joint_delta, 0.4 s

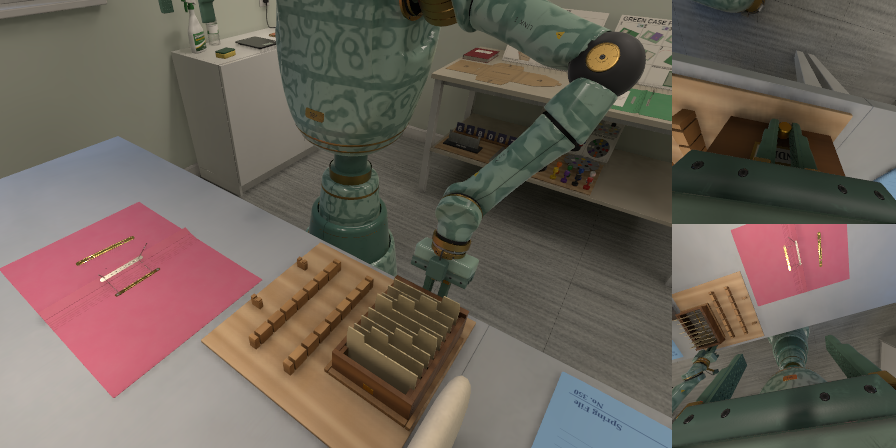R joints 128 17 -99 92 -94 111 -143, 410 -35 1269, 0 0 -100, 0 -100 0, 110. L joints 51 78 -109 107 35 -37 84, 281 433 782, 26 2 -97, -5 100 1, 17. Torso joints 410. Base. Camera 802 623 1389, -60 -51 -62, -65 76 0

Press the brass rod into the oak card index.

L496501503500486503510513 B500500500
